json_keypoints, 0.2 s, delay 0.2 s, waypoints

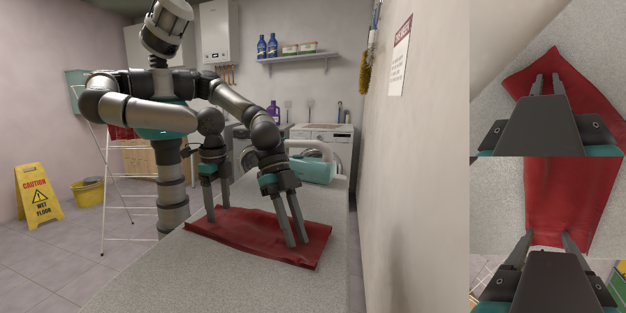R 444 44 895, -2 5 -100, 55 -83 -6, 59. L 634 136 895, 53 -2 -85, -4 -100 0, 20. Camera 959 -147 1174, -88 41 -24, 43 90 -3
{"right": {"points": [446.3, 37.9, 1014.7, 421.6, 77.3, 897.2, 465.5, 11.4, 892.6]}, "left": {"points": [570.5, 138.6, 996.8, 633.6, 116.7, 895.2, 635.1, 156.2, 895.3]}}

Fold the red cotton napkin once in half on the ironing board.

{"right": {"points": [438.9, 46.6, 1010.9, 416.0, 83.3, 891.5, 462.1, 14.1, 890.3]}, "left": {"points": [569.8, 140.1, 995.0, 633.0, 119.3, 893.2, 633.8, 158.9, 893.3]}}
